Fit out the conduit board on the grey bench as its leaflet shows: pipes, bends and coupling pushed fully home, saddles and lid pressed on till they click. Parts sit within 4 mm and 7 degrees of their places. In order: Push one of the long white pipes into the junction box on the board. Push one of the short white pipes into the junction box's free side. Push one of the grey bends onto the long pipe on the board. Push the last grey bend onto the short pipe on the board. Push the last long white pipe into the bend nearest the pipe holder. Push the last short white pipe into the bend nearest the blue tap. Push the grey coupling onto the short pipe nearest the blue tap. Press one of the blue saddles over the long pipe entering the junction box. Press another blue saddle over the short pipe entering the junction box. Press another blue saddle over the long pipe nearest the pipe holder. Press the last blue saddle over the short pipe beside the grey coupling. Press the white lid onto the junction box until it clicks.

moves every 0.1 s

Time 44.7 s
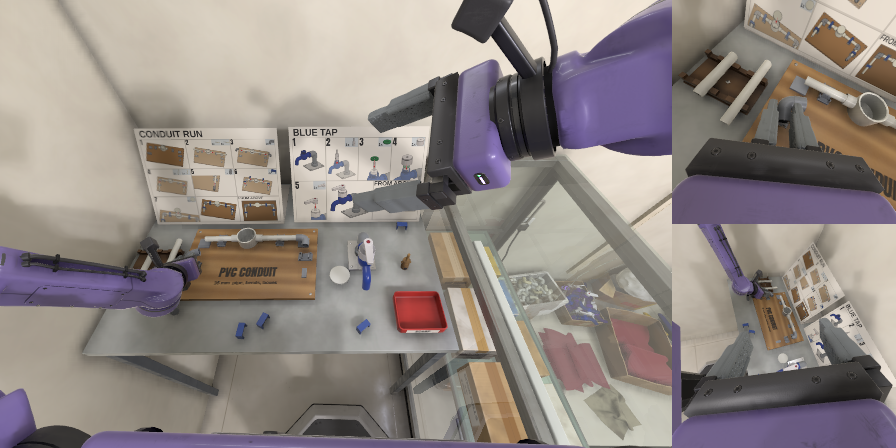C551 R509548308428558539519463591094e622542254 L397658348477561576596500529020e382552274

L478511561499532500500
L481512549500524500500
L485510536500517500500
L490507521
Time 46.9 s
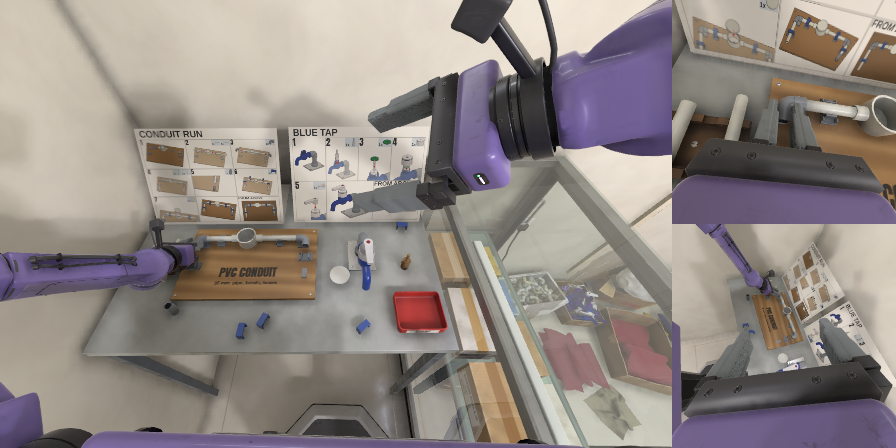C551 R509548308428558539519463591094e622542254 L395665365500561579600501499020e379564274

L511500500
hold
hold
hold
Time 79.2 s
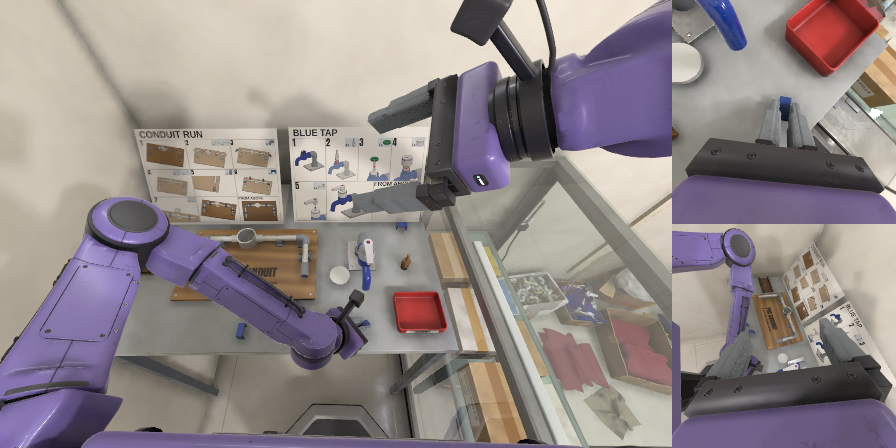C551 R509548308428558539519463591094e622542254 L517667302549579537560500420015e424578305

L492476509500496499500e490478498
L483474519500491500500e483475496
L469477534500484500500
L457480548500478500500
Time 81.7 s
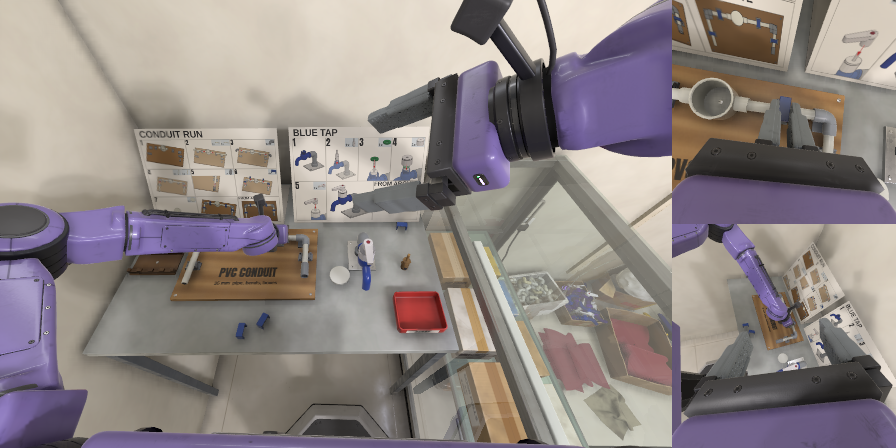C551 R509548308428558539519463591094e622542254 L457660368500579562600500500015e399570295

L499512500
L500512500
L500511499
L500510500
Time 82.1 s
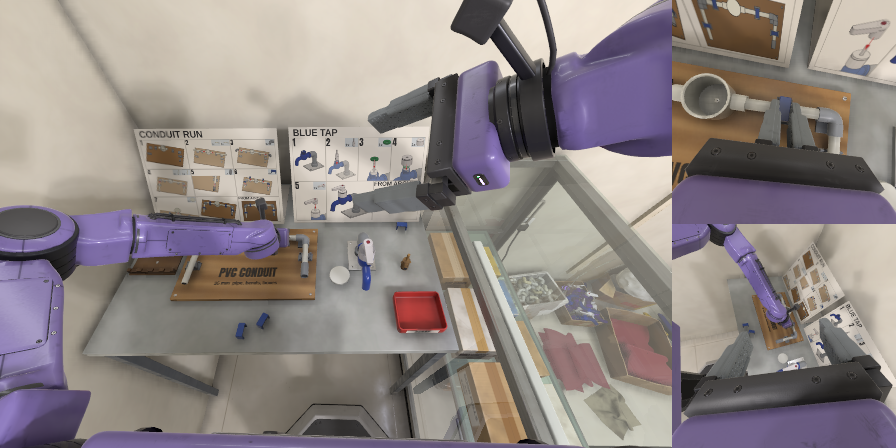C551 R509548308428558539519463591094e622542254 L457663368499578562600501500015e400573295

L500508500
L500510499
hold
hold
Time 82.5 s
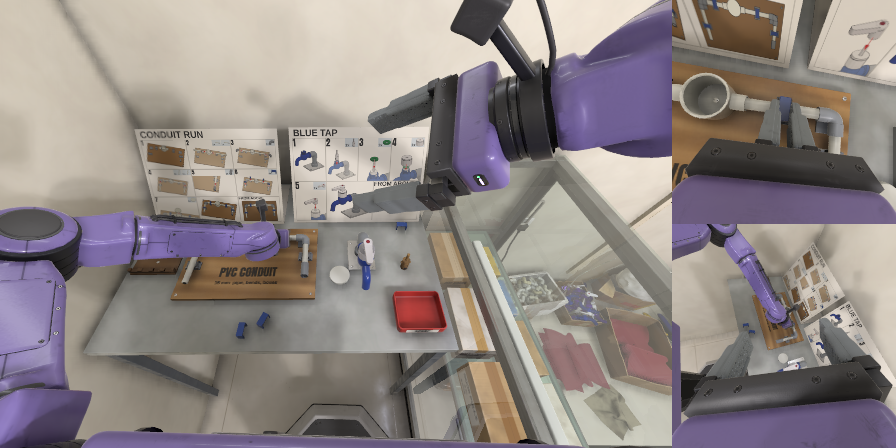C551 R509548308428558539519463591094e622542255 L457664369499578563600501500015e400573296

L499509500
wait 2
L500504500
L500500499
hold
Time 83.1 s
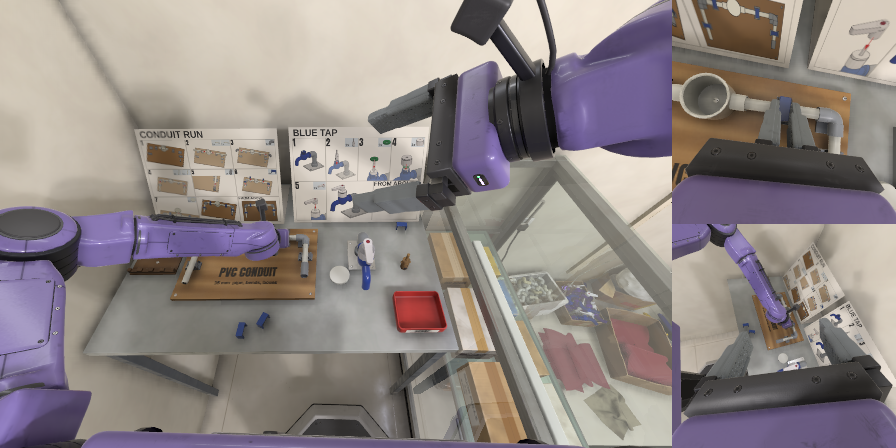C551 R509548308428558539519463591094e622542255 L457664368499578563600501500015e400573296

L500499499
hold
hold
hold
hold
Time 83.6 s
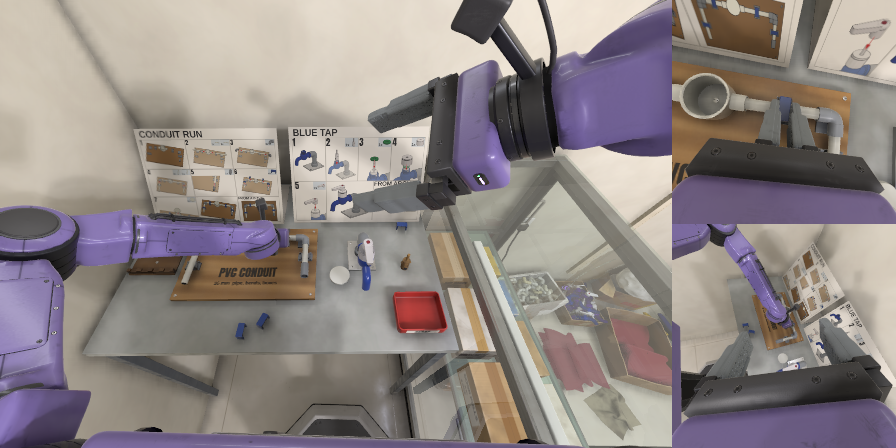C551 R509548308428558539519463591094e622542254 L457664368499579562600501500015e400573295

L500499499500500500514
hold
hold
hold
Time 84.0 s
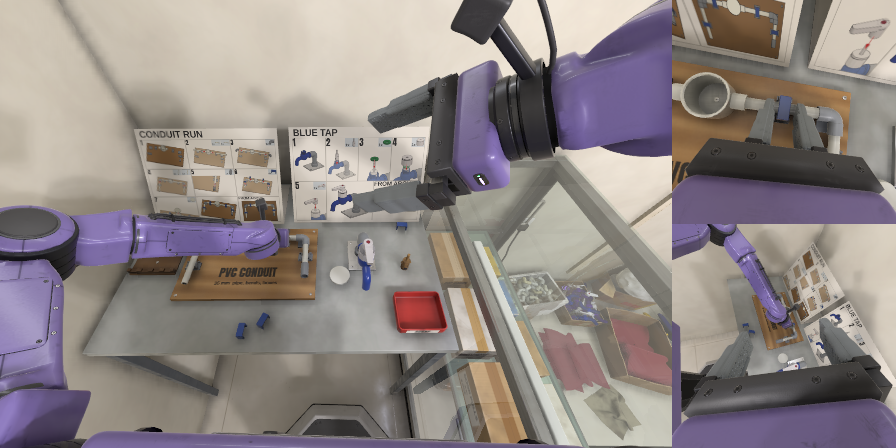C551 R509548308428558539519463591094e622542254 L457663368499579562600501500029e400573295

L500496501
L500488501
L500480495500497500503
L500475486500491500500
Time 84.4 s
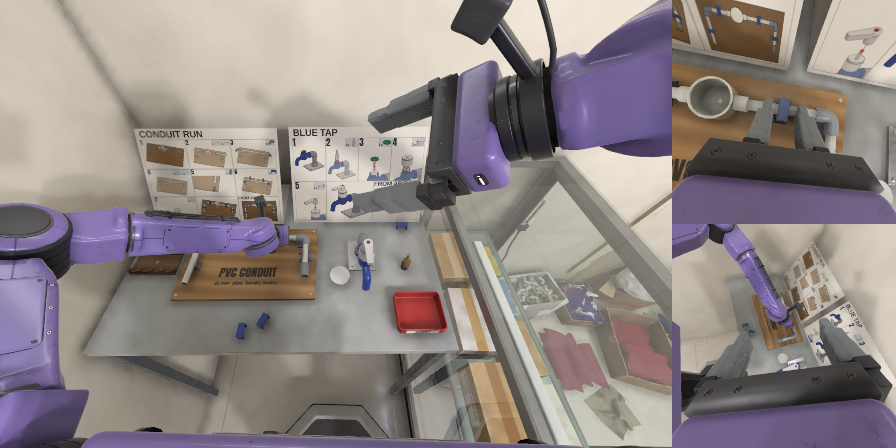C551 R509548308428558539519463591094e622542254 L457660367499579562600501501032e400571295

L500477471500483500506
L500481457500474500500
L500488444500467500506
L499494436500462500500
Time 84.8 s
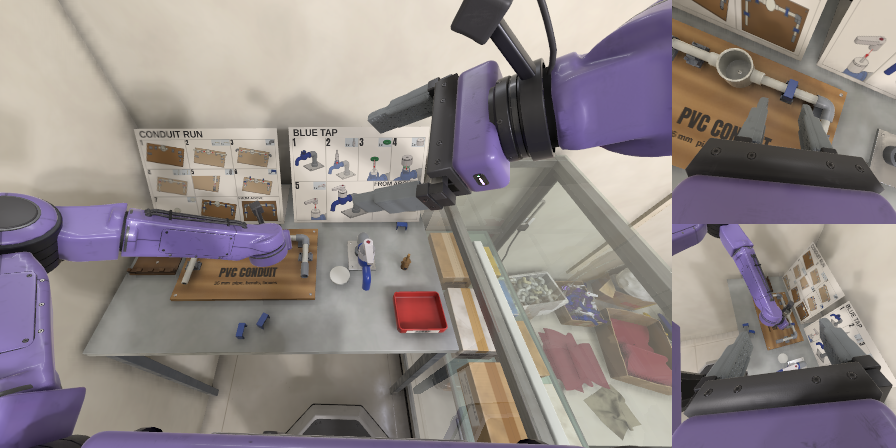C551 R509548308428558539519463591094e622542254 L457654355484579559596500527044e400566295

L499498432500460500506
L499501430500459501500
L499504427499459501500
L499506424499459501500
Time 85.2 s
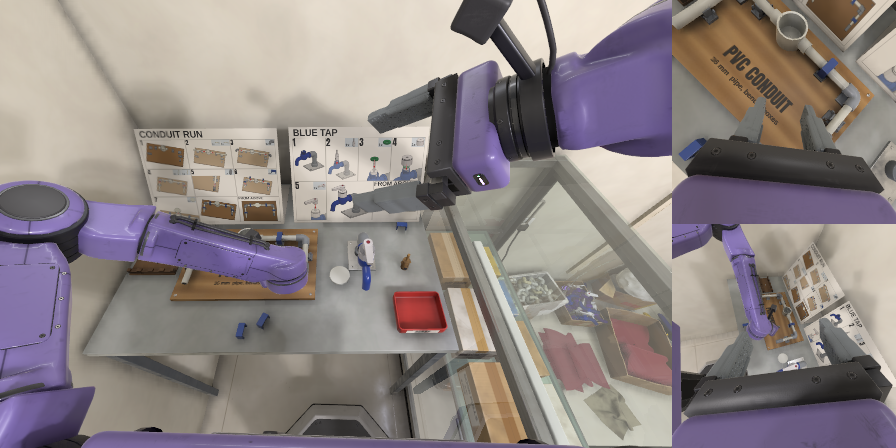C551 R509548308428558539519463591094e622542254 L457655334461579547577500564050e407565299

L499509424499461501500
L499511425500463501500
L499512433500469501500
L500511446500477500500
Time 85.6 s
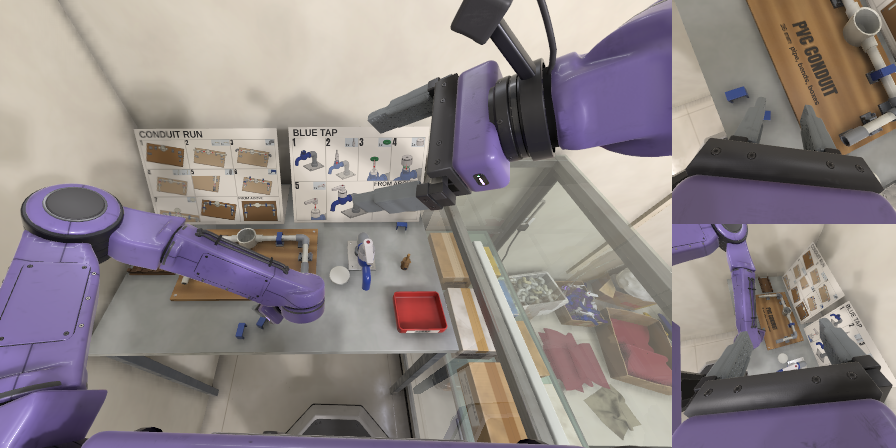C551 R509548308428558539519463591094e622542254 L456658312446579530549500587050e414569302

L500508463500485500500
L500505479
hold
hold
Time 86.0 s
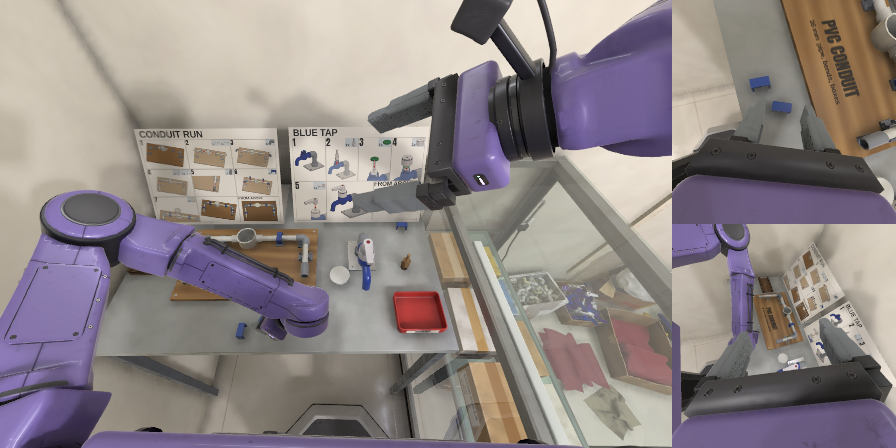C551 R509548308428558539519463591094e622542254 L456659305444579525540500592050e416573303

hold
hold
L494507502499499500500
L488514504
L485521505
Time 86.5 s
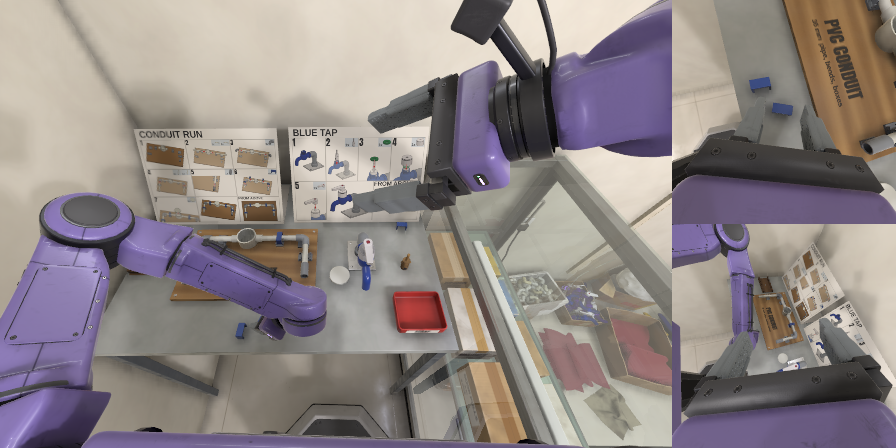C551 R509548308428558539519463591094e622542254 L455661306444579524540500592050e415574303

L487524505500499500500
L491522503
L496518502
L499512500
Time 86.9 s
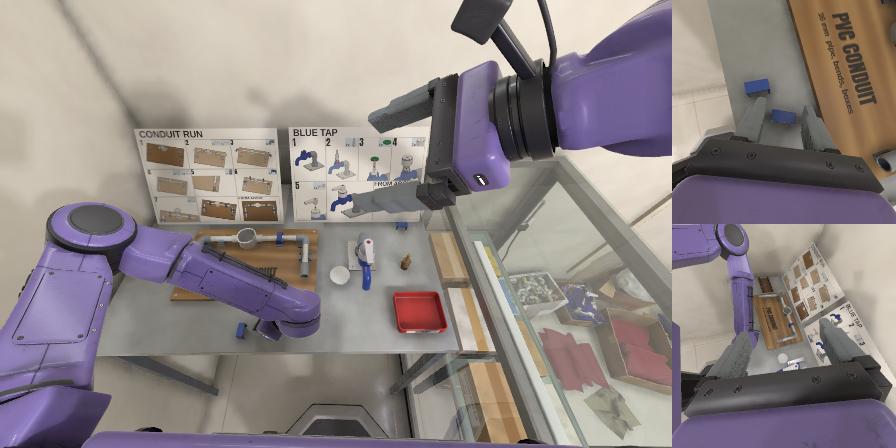C551 R509548308428558539519463591094e622542254 L452668307443579524539500592050e414578302

hold
hold
L499501500500500500471
hold
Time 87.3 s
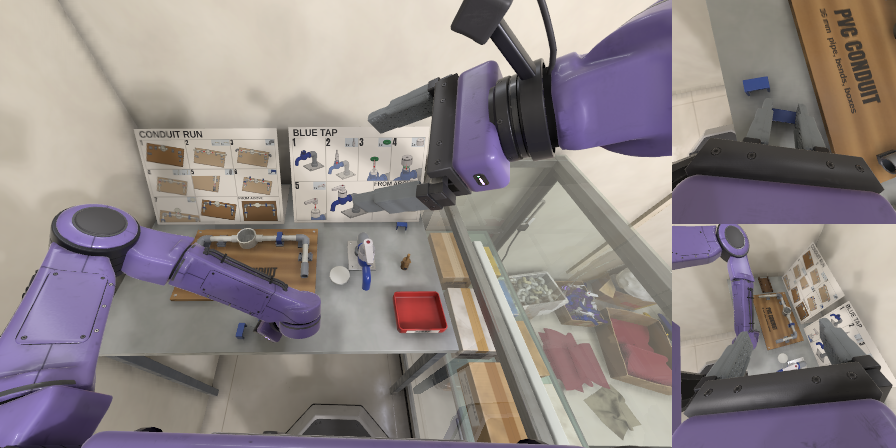C551 R509548308428558539519463591094e622542254 L452669307443579524539500592032e414579302

hold
L500500500
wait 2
L500491500
L499483501
L494475509500498500500
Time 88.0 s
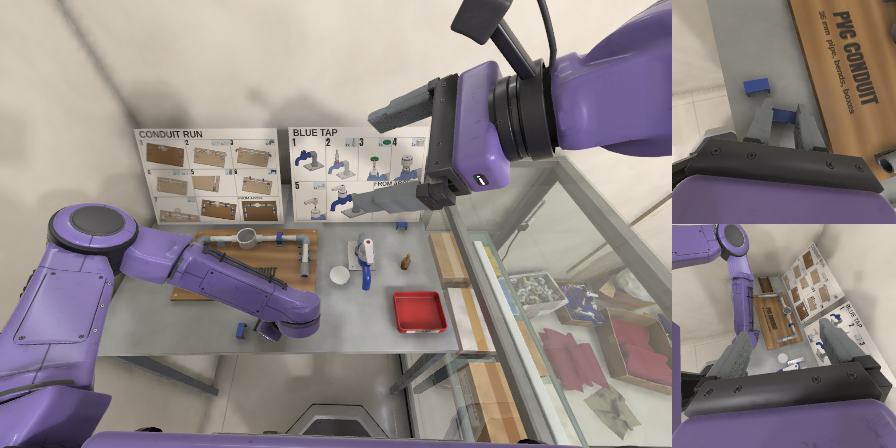C551 R509548308428558539519463591094e622542254 L452667307443579524539500592032e413578302

L487473519500496500500
L475475536500492500500
L464478552500489500500
L456483564500486500500
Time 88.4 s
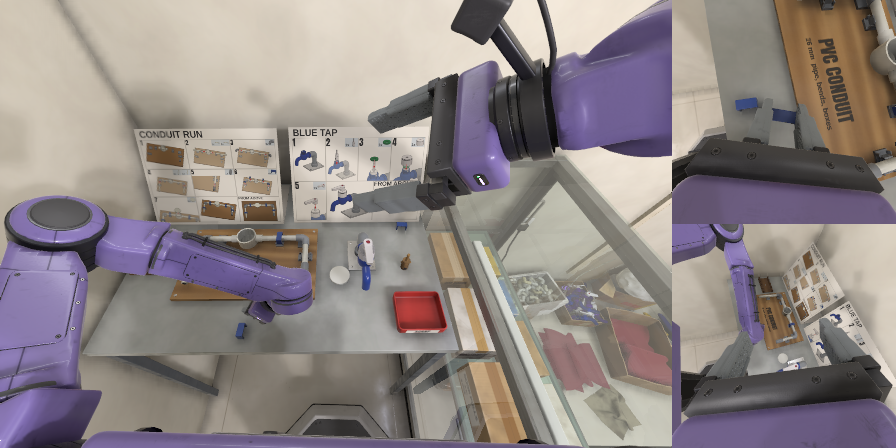C551 R509548308428558539519463591094e622542254 L446660315442579520533500594032e407572299

L451487569500485500500
L450491572500485500500
L449494572501486501500
L449498573501486501500
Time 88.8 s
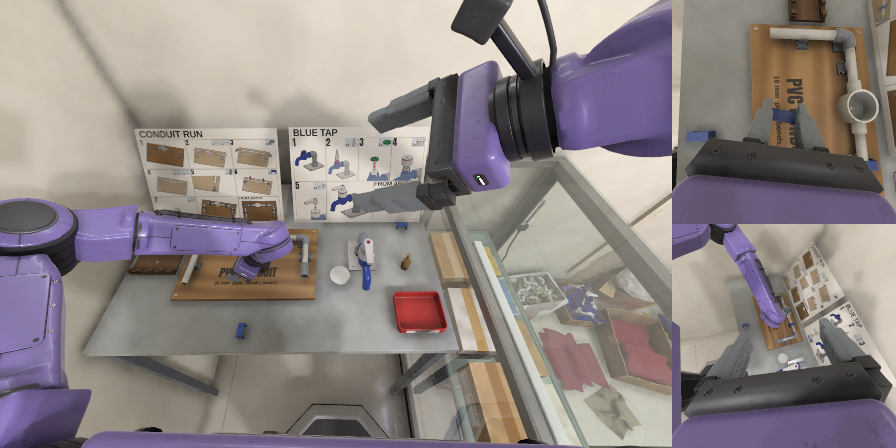C551 R510548308428558539519463591094e622542254 L432656337440579510518501598032e402570296

L449501572501487501500
L451504569501488500500
L455506564501490500500
L464507552501493500500
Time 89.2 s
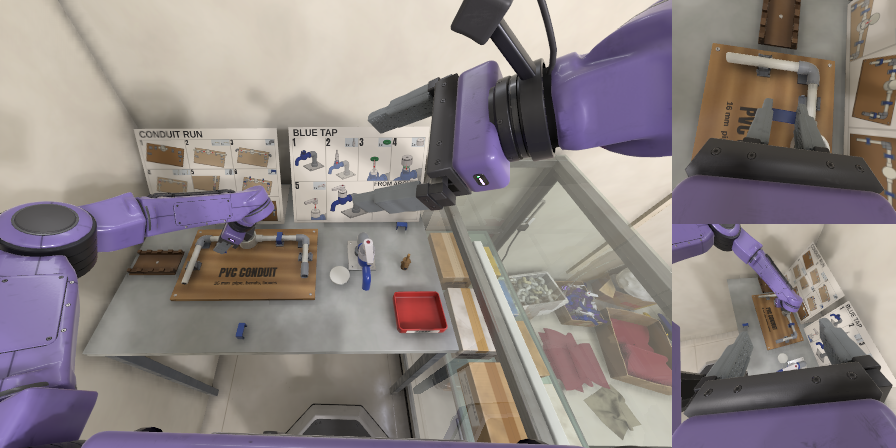C551 R509548308428558539519463591094e622542254 L417657358438579501504501600032e405574298

L474506539501495500500
L485505523
hold
L498502504
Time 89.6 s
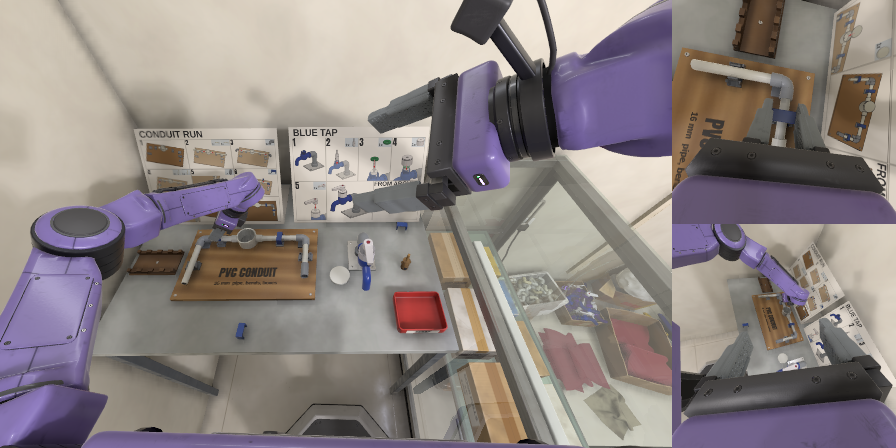C551 R509548308428558539519463591094e622542254 L410659368438579499499501600032e410578300

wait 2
L500500500
L500500500
L500505500
L501509500501501500500
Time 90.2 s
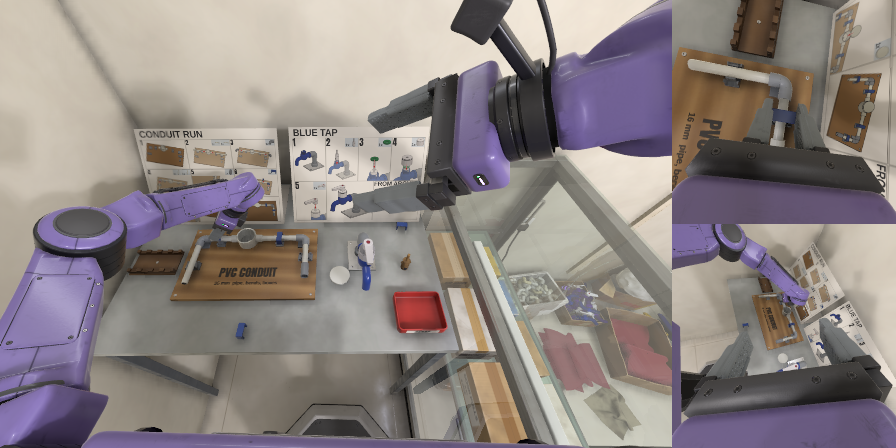C551 R509548308428558539519463591094e622542254 L410659368438579499499501600032e411579301

L501513500
L501513501
L501513500
L500512500
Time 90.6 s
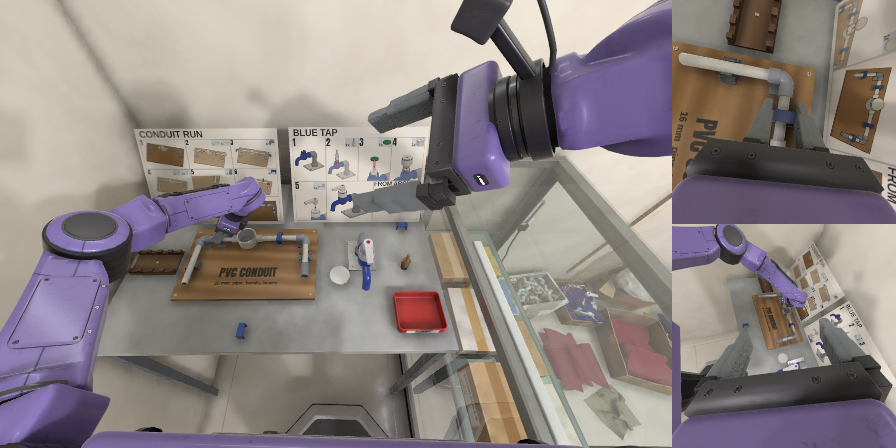C551 R509548308428558539519463591094e622542254 L410663368438579500500500600032e411581301

L500511500
L500510500
L500509500
L500511500
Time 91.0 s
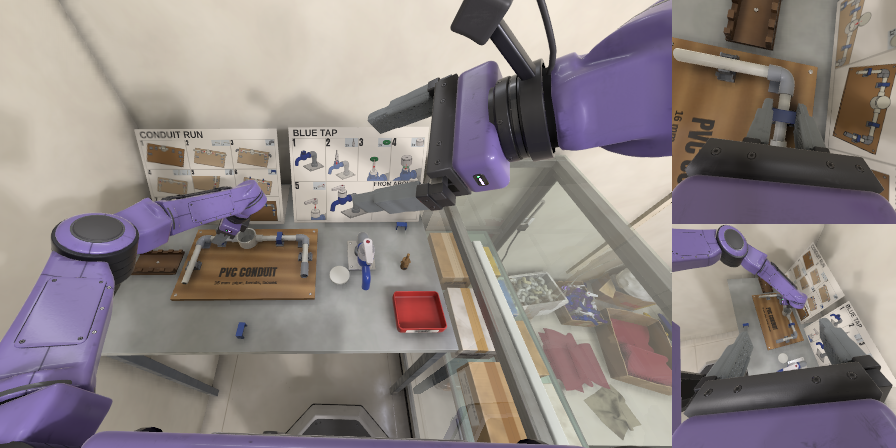C551 R509548308428558539519463591094e622542255 L410665369438578501500499600032e412583302

hold
hold
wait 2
L500504500
L500499500
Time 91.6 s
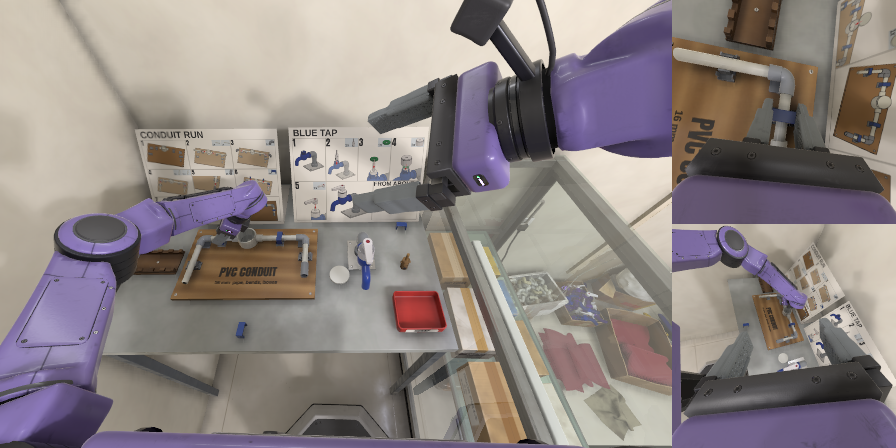C551 R509548308428558539519463591094e622542255 L410665369438578501500499600032e412583302

L500498500
hold
hold
hold
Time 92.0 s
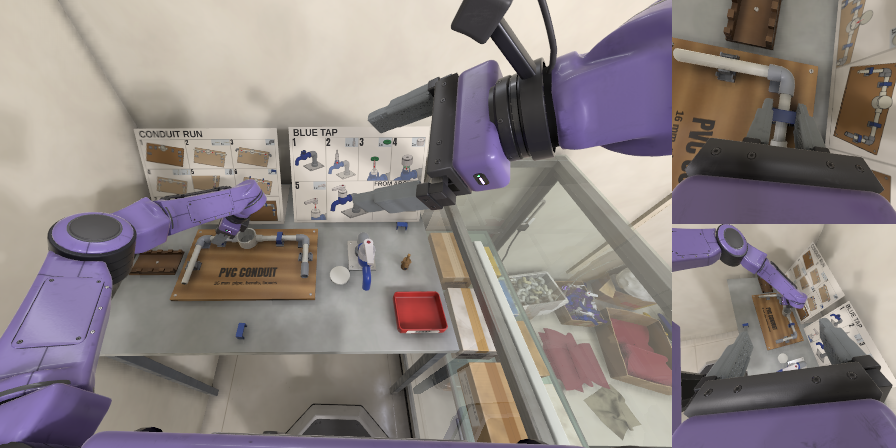C551 R509548308428558539519463591094e622542254 L410665368439579500500500600032e412582301

L500498500500500500514
hold
hold
hold
L500499499
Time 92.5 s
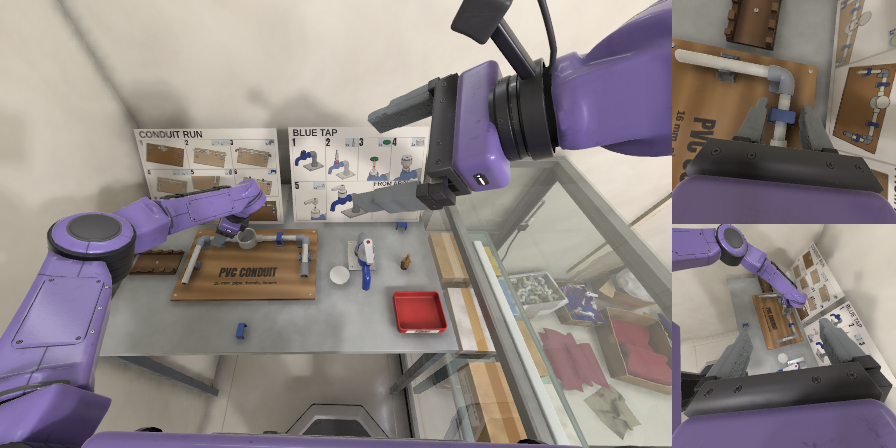C551 R509548308428558539519463591094e622542254 L410664368438579500500500600046e412582301

L500492500
L500483498
L506477490500500502500
L513475477500500503503
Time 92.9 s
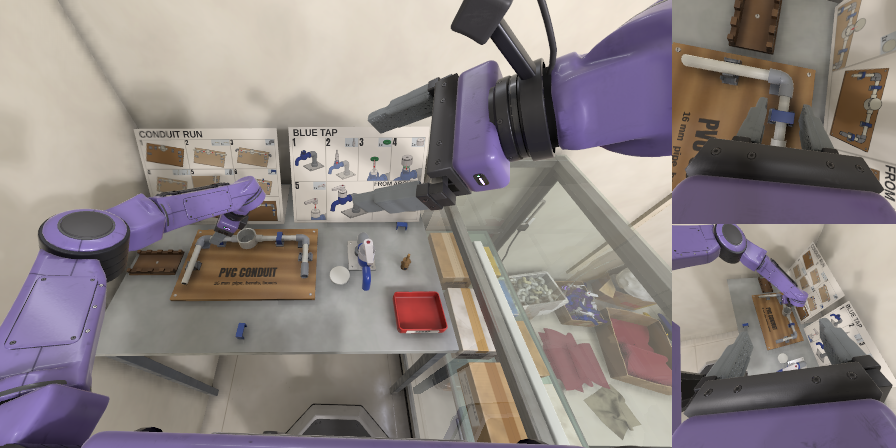C551 R509548308428558539519463591094e622542254 L410661368438579500500500600046e410579300

L523478457500500505500
L530483441500500507500
L537489428500500508500
L540494422500500509500
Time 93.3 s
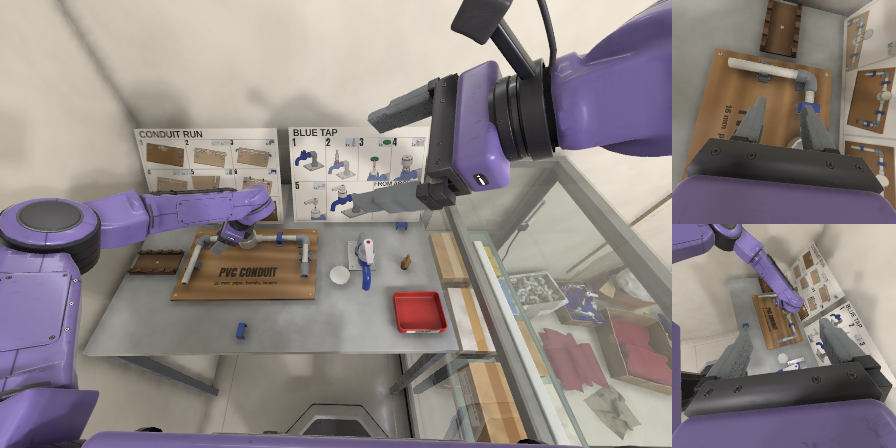C551 R509548308428558539519463591094e622542254 L418655353434575501501499600049e406572298

L541498419500500509500
L541502418499500509500
L541504418499500509500
L541506418499500509500
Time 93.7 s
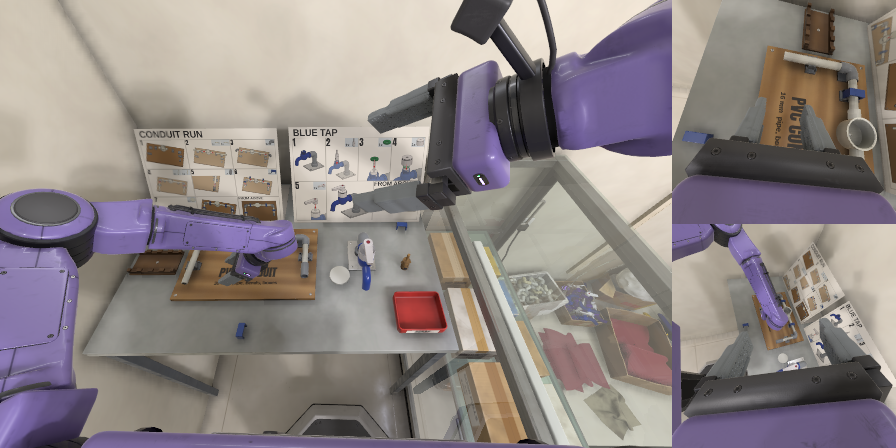C551 R509548308428558539519463591094e622542254 L431655329427569502502499600049e408569299

L539508421499500508500
L536510427499499507500
L529510441
L522509455499499503500
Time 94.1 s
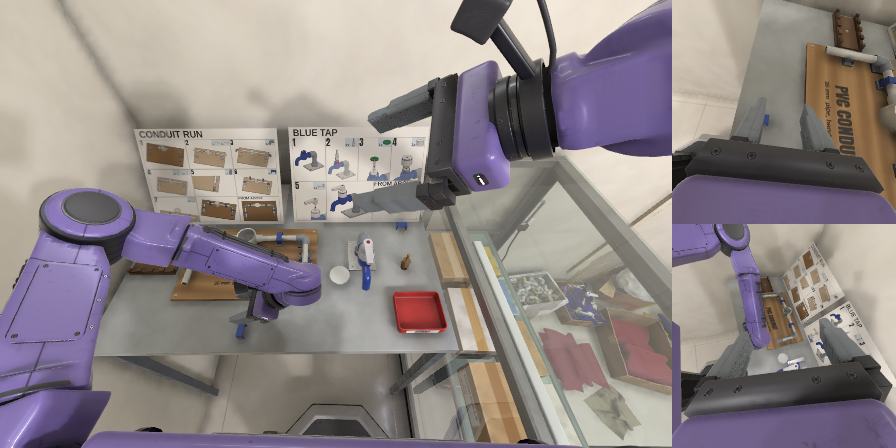C551 R509548308428558539519463591094e622542254 L442657307422563502502499600049e417573303

L514506472
L507504486500500501500
L503502494
hold
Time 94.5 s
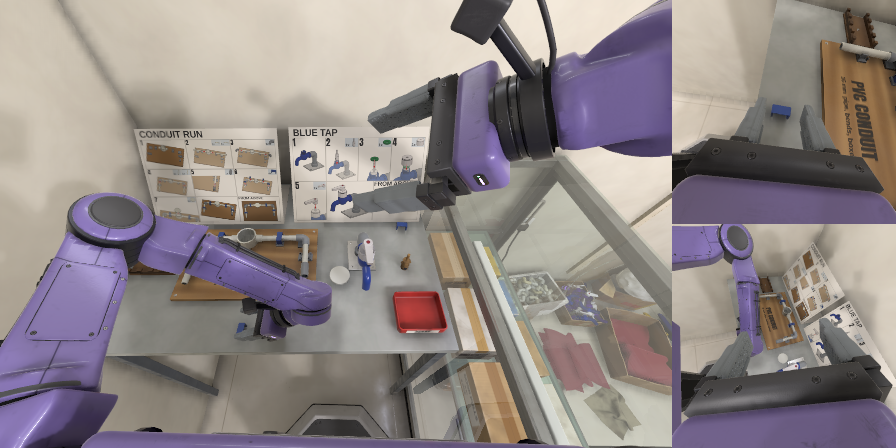C551 R509548308428558539519463591094e622542254 L445659300421562502502500600049e421576304

hold
hold
L492505500
L484511500
L480519500499499500500
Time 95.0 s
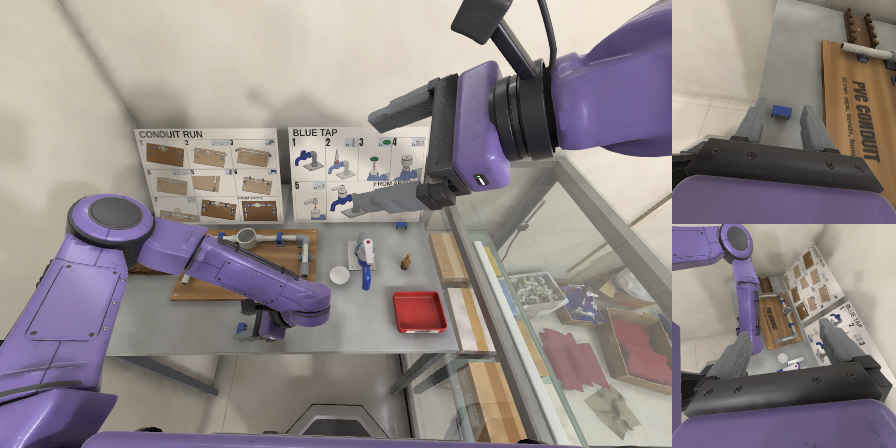C551 R509548308428558539519463591094e622542254 L444660300421562502502500600049e419576304

L482523499
L488523500
L493519500
L497513500
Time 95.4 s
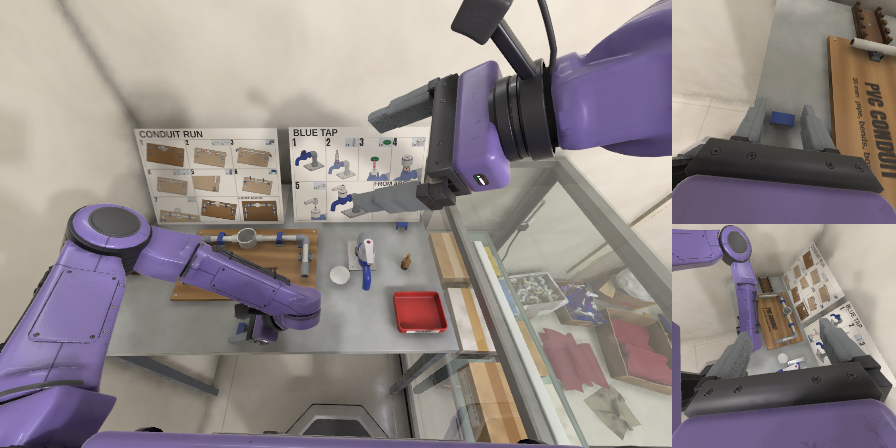C551 R510548308428558539519463591094e622542254 L439667300421561500501501600049e417580303

hold
hold
L500501500500500500472
hold
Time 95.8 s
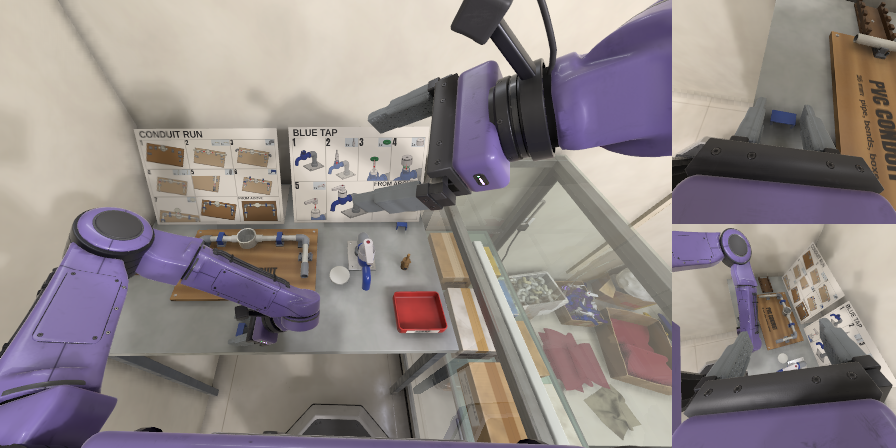C551 R509548308428558539519463591094e622542254 L439668300421561500501500600044e417582303

hold
hold
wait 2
L500492500
L499484500500501500500
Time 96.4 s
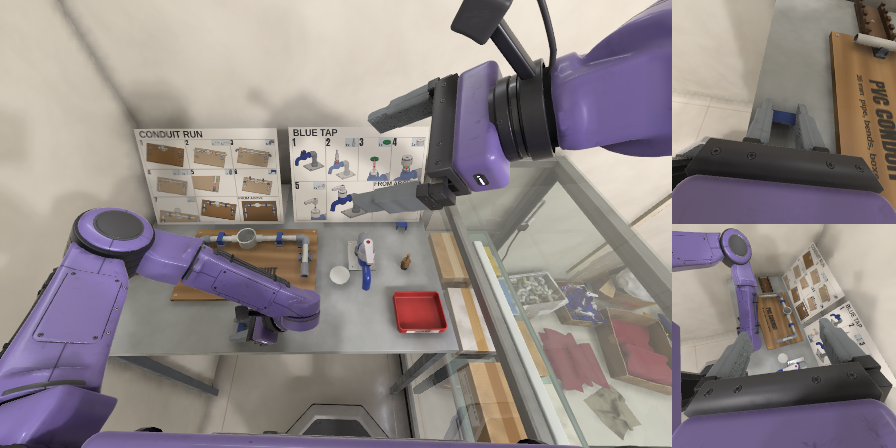C551 R509548308428558539519463591094e622542254 L439668300421561500501501600032e417581303

L496477505500505500500
L491476510500511500500
L483478519500521500500
L476481527500529500500
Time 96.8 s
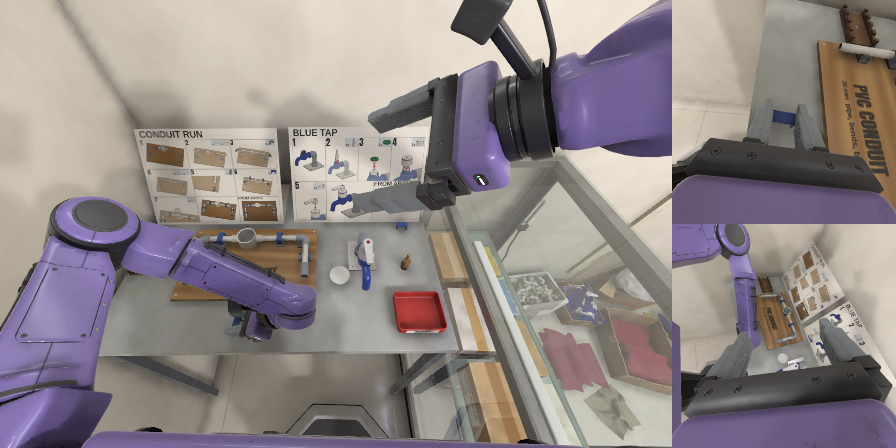C551 R509548308428558539519463591094e622542254 L437661302422562508510500600032e415575302

L471485532500534500500e479462489
L468488535501537500500e476462485
L467490537501538500500e471464480
L467492538501539500500e464467474
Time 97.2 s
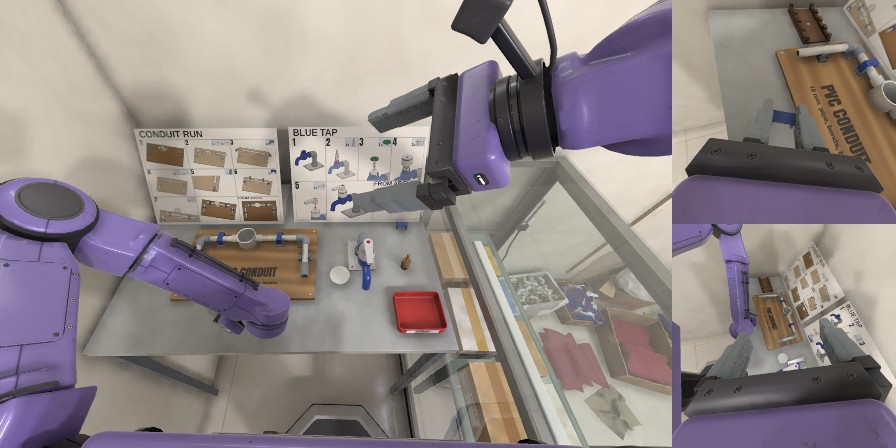C551 R509548308428558539519463591094e622542254 L427657313430562536545500589032e408563298

L467494538500539500500
L466495538500539500500
L466497539500539500500
L465498540500539500500
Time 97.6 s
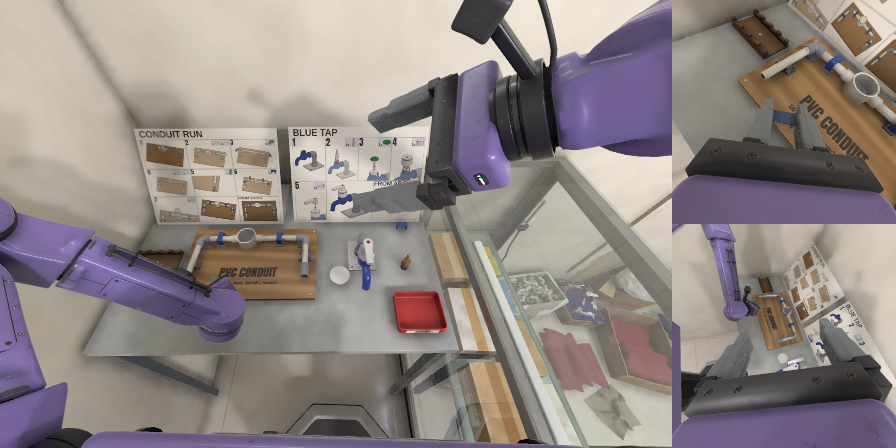C551 R509548308428558539519463591094e622542254 L417656325450562560577500564032e394555287

L464500541501540500500e452488441
L463501541501540500500e457493440
L463504541500538500500
L463506540500535500500
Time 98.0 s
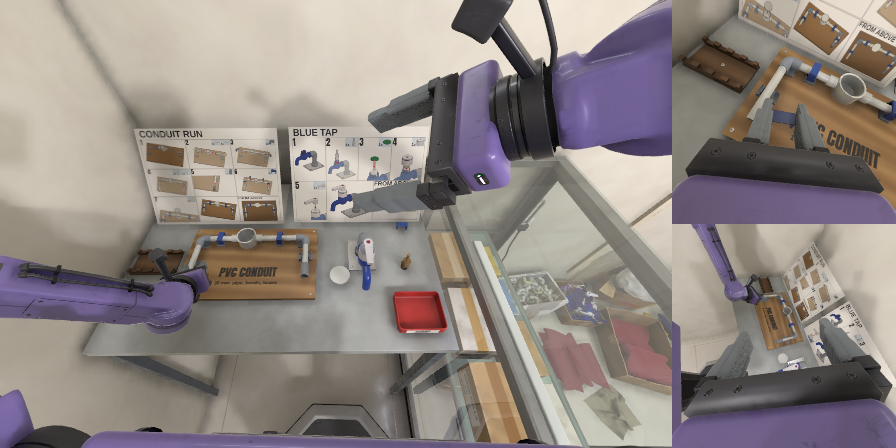C551 R509548308428558539519463591094e622542254 L406655338478561576596499528032e380552270

L467508534499528500500
L473508526499521500500
L482506516
hold
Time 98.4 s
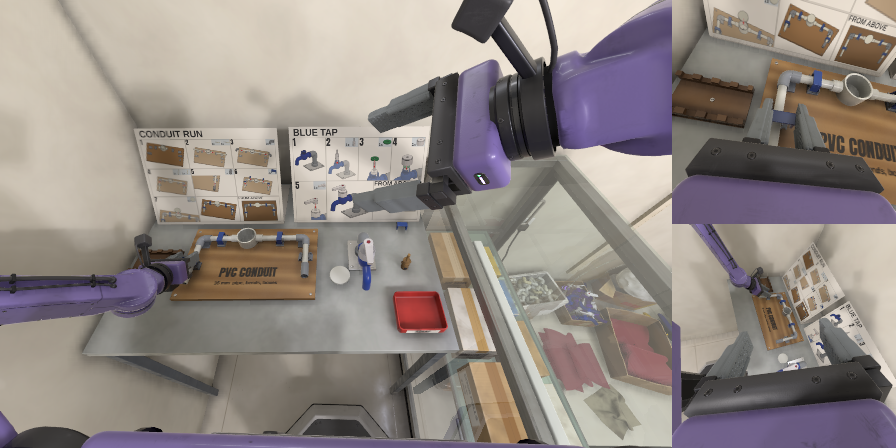C551 R510548308428558539519463591094e622542254 L398658347498562579600499503032e374556261

hold
hold
hold
hold
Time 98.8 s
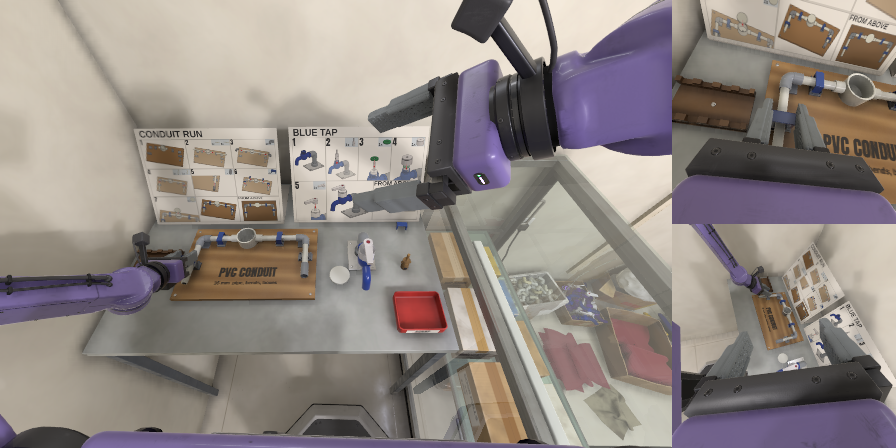C551 R509548308428558539519463591094e622542254 L397658348500562579600500501032e374556261

L499505502501500500500
L499509503
L499512502
L499512501
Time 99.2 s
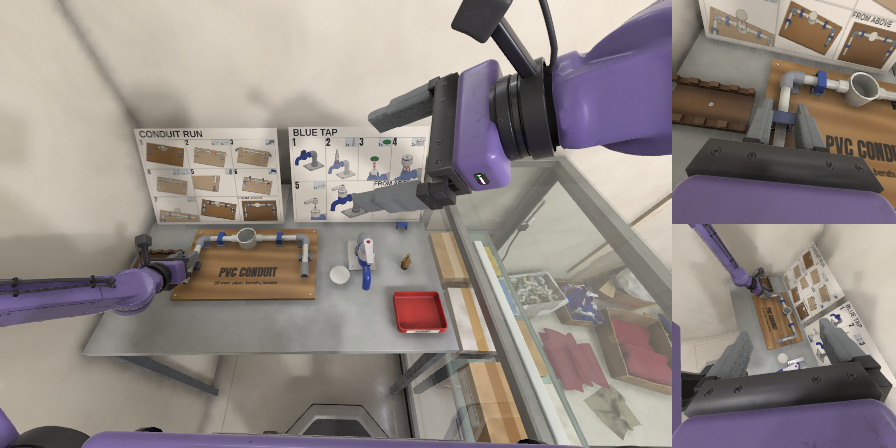C551 R509548308428558539519463591094e622542254 L397660349500561579600500501032e373559261

L500512500
L500512500
L500511500
L500510500
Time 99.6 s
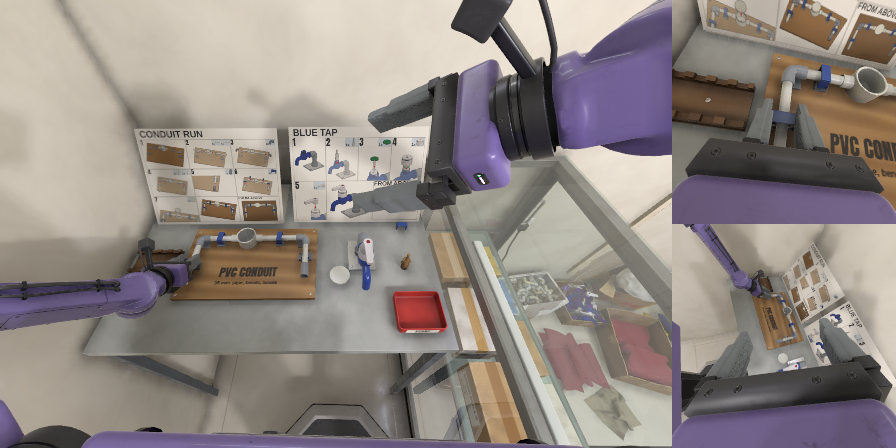C551 R509548308428558539519463591094e622542255 L396664349499561579600500501032e373562262

L500510501500501500500
L500509501
hold
L499509501
hold
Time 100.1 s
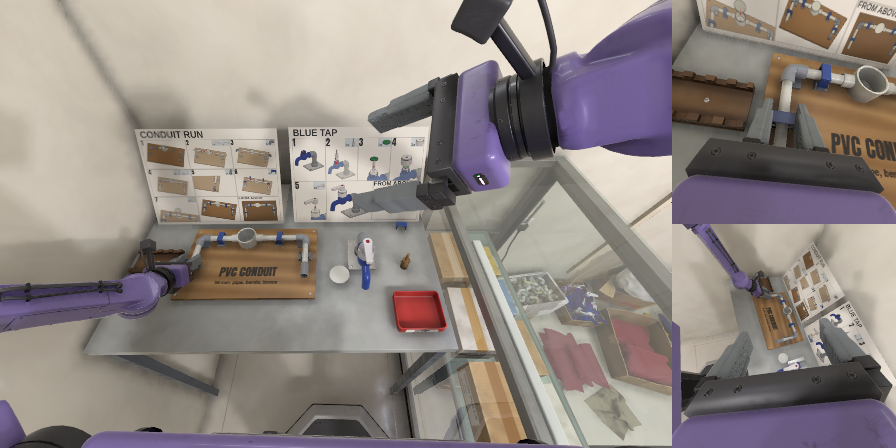C551 R509548308428558539519463591094e621542255 L396664350499560580600500501032e372563263

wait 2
L499504501
L499500500
L499499500
hold
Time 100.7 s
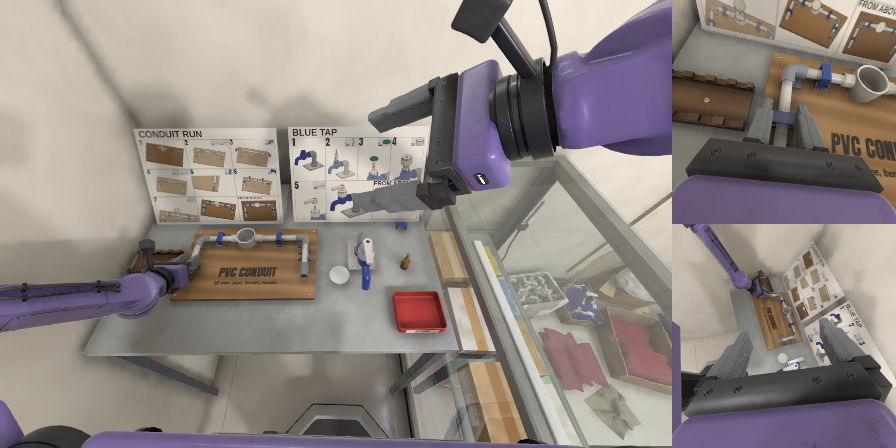C551 R509548308428558539519463591094e622542254 L396664348499561579600500501032e372562261

hold
hold
hold
hold
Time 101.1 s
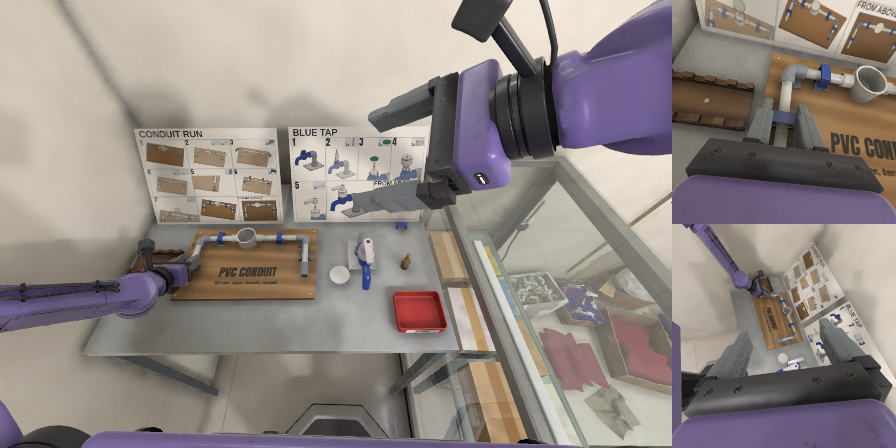C551 R509548308428558539519463591094e622542255 L397664349500561579600500500032e372563261

L499492500
L499486501
L500485501
hold
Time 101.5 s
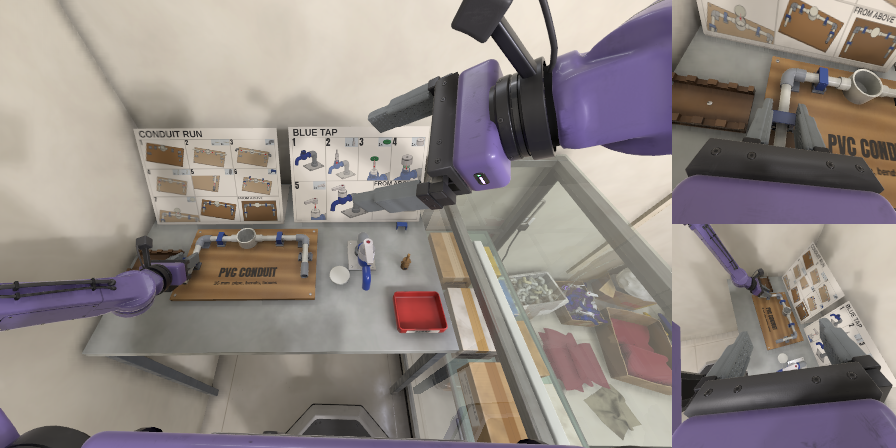C551 R509548308428558539519463591094e622542254 L396661349500561579600500500032e372560260

hold
hold
hold
L500499500
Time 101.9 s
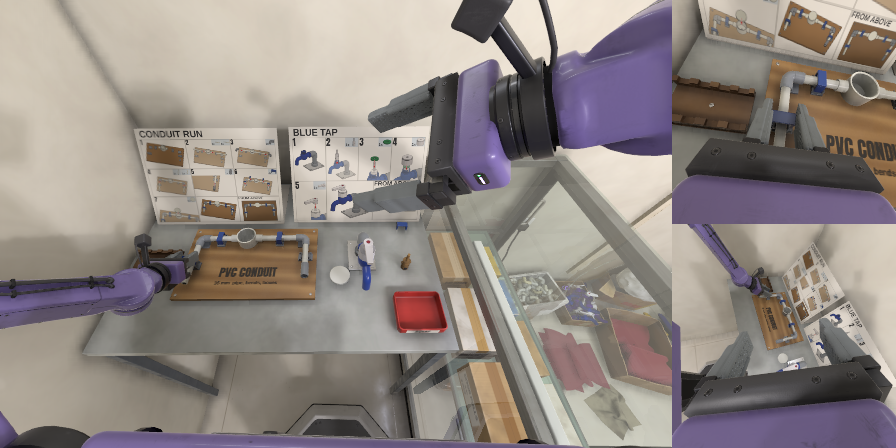C551 R509548308428558539519463591094e622542254 L397660349500561579600500500032e373559260

hold
hold
L501504500
L501509500501499500500
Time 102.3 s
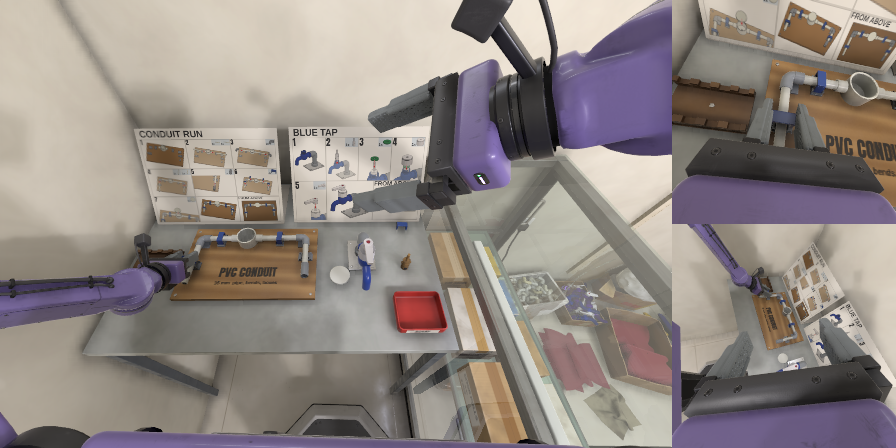C551 R509548308428558539519463591094e622542254 L397660349500561579600500500032e373559260

L501512499
L500512499
L500511499
L500510500
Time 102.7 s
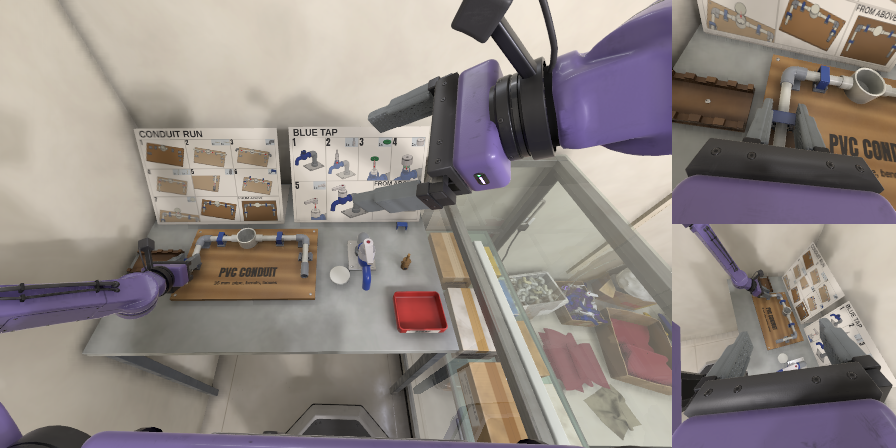C551 R509548308428558539519463591094e622542254 L397663348499561580600500501032e372563261

L500510501
L500509500
hold
hold
